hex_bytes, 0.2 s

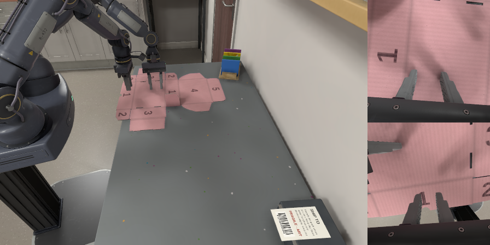R -273 568 907, 0 100 -3, 1 -3 -100, 24. L -156 611 964, 3 94 -34, -100 1 -8, 40. Base. Camera 629, -2 66 75, 100 3 0

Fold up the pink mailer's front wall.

5B66968AA7E781082EC82800800800800800800A27800800800
